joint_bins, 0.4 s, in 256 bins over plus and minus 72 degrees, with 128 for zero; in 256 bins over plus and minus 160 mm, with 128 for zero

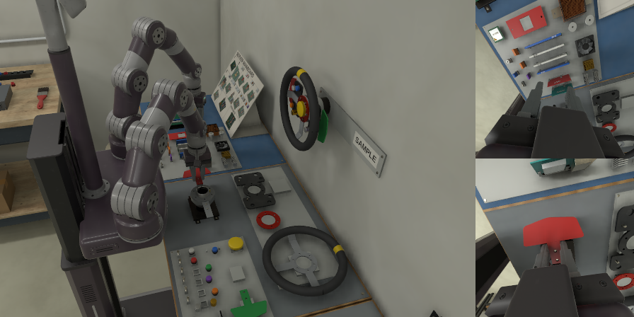R joints -55 37 19 93 1 31 -35, 295 156 951, -1 0 -100, 100 0 -1, 23. L joints 37 17 10 117 0 36 23, 334 393 1062, 1 0 -100, 87 -50 1, 46. Torso joints 783. Base. Camera 93 -1014 1951, 23 76 -61, 96 -28 2

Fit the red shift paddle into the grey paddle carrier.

128 128 128 128 128 128 127 172 128 128 128 128 128 128 128 125 128 128 128 128
